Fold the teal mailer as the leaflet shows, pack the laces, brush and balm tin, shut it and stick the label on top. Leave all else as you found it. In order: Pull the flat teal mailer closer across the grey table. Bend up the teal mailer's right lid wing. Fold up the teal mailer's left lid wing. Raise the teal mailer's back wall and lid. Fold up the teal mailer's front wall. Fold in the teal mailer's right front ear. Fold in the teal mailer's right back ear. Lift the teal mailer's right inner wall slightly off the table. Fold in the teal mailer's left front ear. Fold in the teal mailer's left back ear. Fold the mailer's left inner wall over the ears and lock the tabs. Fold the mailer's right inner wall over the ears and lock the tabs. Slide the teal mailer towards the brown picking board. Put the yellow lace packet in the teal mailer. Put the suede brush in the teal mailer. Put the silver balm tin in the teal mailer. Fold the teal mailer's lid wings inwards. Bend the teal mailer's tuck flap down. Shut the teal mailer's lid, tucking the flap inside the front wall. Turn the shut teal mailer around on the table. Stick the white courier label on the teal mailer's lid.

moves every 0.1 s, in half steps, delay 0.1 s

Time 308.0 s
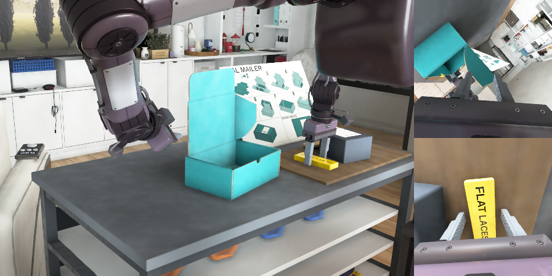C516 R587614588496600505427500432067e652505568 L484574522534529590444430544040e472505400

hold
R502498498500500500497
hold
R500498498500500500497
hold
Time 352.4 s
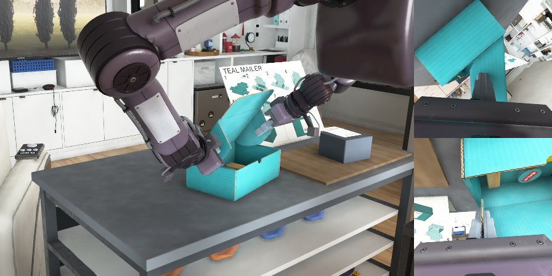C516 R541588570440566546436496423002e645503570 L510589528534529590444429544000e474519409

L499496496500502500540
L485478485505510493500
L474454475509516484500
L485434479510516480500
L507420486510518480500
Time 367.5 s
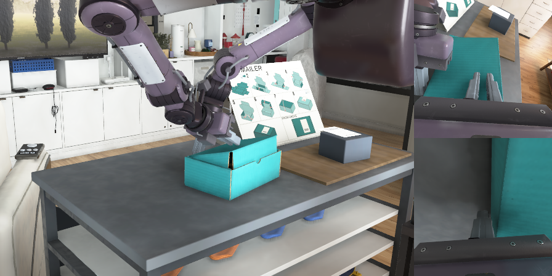C516 R497604557473590467578501437000e580500558 L523588540562553557575479438012e466501442

R548418553490508519500 L535518472
R552424553490508519500 L534530475e506516507
R568440541489508517500 L521534483
R583456528491508516500 L507526494
R598472518491506514500e612490519 L502516498
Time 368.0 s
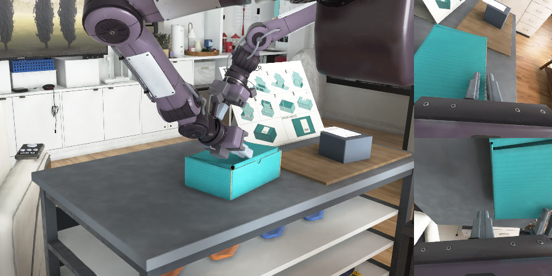C516 R510583571456582463572508431000e606490573 L531594534562553558575479438012e467505441

R603480513491506514500e612494507 L502502500
R602484511491506514500e608500498 L502472500
R604484511493506514500e607498486 L499440496
R602482509493506514500e602500479 L487420484
R596484509493506514500e589498477 L480418472
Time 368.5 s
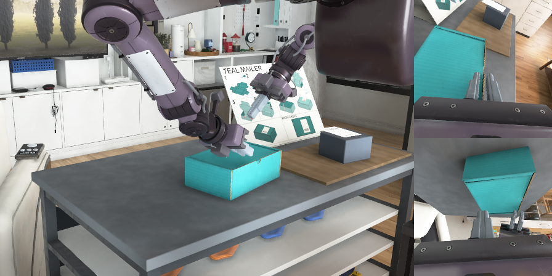C516 R538577576443572461566512426000e640488574 L531590534562553558575479438012e466502439

R558490504495504507500e548498484 L485448477
hold
L496498501
hold
R500498498500500500500
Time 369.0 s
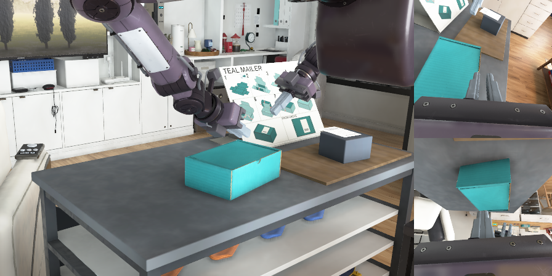C516 R551575577437567460563513423000e653487570 L528578530562553557575479438012e464495432

L503498495
L503498493
L500498492
R500500498
hold
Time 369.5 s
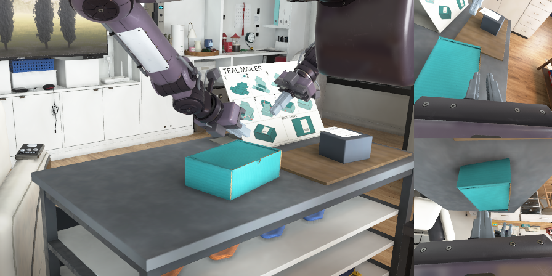C516 R551575577437567460563513423000e653487570 L528578530562553558575479438012e464495431

hold
hold
R509510474509490504500 L474508514499500504488
R516522452520480508500 L445518530498502509500
R517528443524478509500 L434520536498504511500
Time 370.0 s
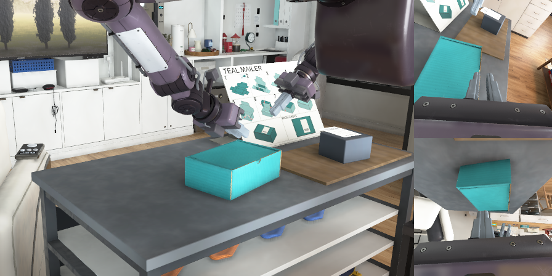C516 R552576575438567460565516426000e653487569 L526579531561554557576480438012e464495432

R515528444523478512500 L436520534498504511500
R517528443523476512500 L436520534498502511500
R517526445524478509500e513516493 L436520534498502511500
R517526443524478509500e511514494 L436520534498502511500
R517528445522478510500 L438520533498502511500
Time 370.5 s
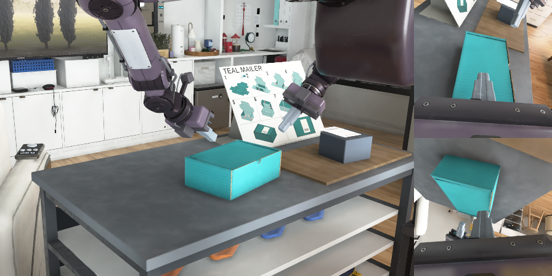C516 R556584561440570462576538448000e658490567 L507585542558561554575486436000e465495441

R513530452522478510500 L438520533498502511500
R506534462522478510500e494520501 L439524533498502511500
R499544478522478510500 L452538524498504511500
R494550493524476509500 L469556510499504513500
R491554504524476509500 L491566498499502513500
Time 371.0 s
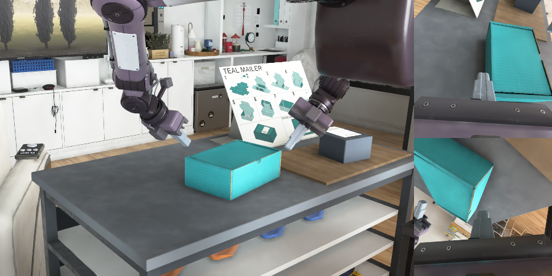C516 R558594550441573465581553475000e658494567 L491593551553568551574492434000e469497453

R486554509522480510500 L509568486498502511500
R484540512513488505500 L517548482
R484524513 L520526477
R493510516500498500500 L521510465500496502500
R501502516500496500500 L526502450500494500500
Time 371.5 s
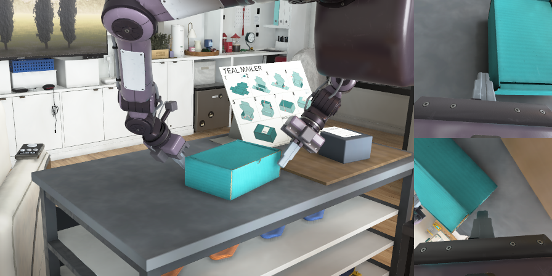C516 R554607553441574468579561496000e648499570 L492607548549572550574497432000e471504456

R506498517500496502500 L532498438500492500500
R502496518500494500500 L537498431500490500500e483502438
R493496524500492500500 L541498432500490500500e487504437
R482498532502492500500 L542500436500490500500e491502447
R469500539502492500500 L545500444500488498500
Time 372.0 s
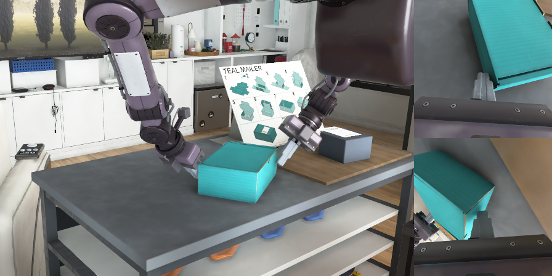C516 R555607558443574465579561499000e646499571 L500608534544572553578497438000e467503441

R456500544500490500500 L547500451500488498500e498514453
R442504555500490500500 L553498460502488500500e502518459
R431508563500490500500 L560500463502486500500
R428506548500490500500 L564500472500486500500
R433502522500490500500 L565500480500486500500
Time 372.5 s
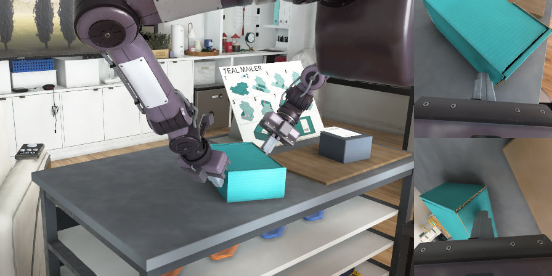C516 R541608573447574459579561507000e629502573 L515608520537572559586497449000e466506428

R436500505502490500500 L567498490500486500500
R438498497502490500500 L567498496500488500500
R440498488500490500500 L560498506500488500500
R446500485500492500500 L559500510500488500500
R453500479500492500500 L570500510502490500500
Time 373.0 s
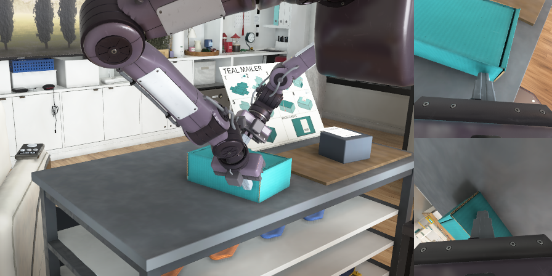C516 R523608576451574454578561515000e608506570 L532608517530572563592497460000e468513430

R461498478502494500500 L575498509502490500500
R466498476502494502500 L560498512500492500500
R476496481 L537496513500494500500
R489486498500498500500 L516486499500496500500
R499468516 L502470481
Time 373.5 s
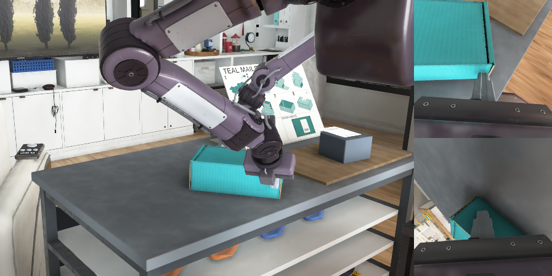C516 R512608570454574451577561520000e598508566 L548608521524572565595497468000e473522438

R504436518 L497438478e480464482
R504408509 L499410486
R504400499 L502404500
R502412489e521442514 L504414507
R502448491 L503448505
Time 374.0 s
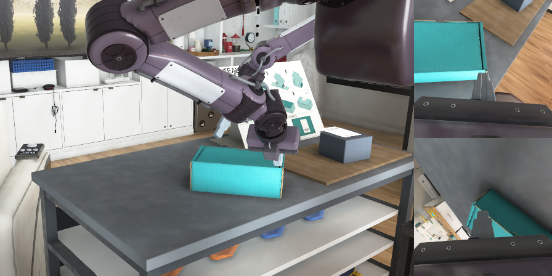C516 R512592574454574452577561520000e603496571 L548592517524572565595496469000e469513433

R501484496
hold
hold
hold
hold
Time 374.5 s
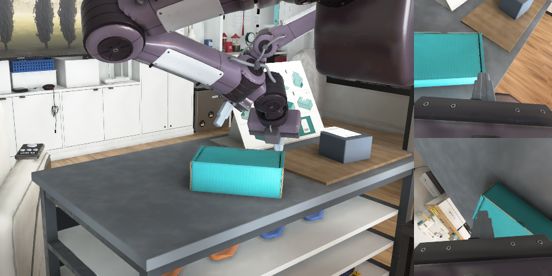C516 R512584572454574451577561520000e605491572 L548583519524572565595496469000e468510433

R504496497 L502500500
R503496495
hold
hold
hold
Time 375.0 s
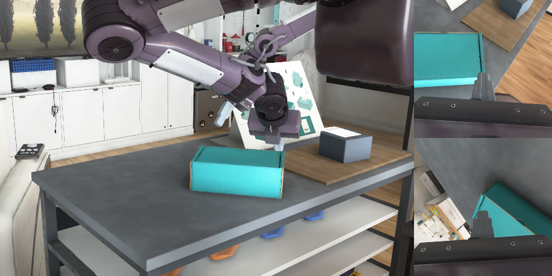C516 R512583572454574451577561520000e606491572 L548583519524572565595496469000e468510433

B500498500
B500490500
B500479500
B500469500
B500460499
B499452499
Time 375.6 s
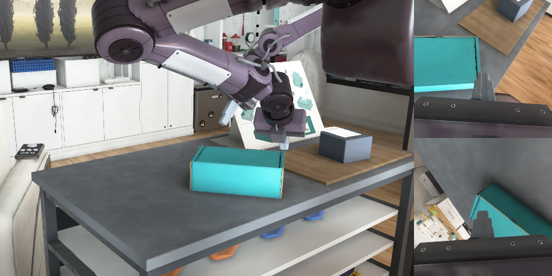C516 R517583576454575451577560521000e612491577 L554583524524572565595496469000e474510439

L504500501 B499446500
R502498498 B500443500
B500441500
B499442500
B499444500
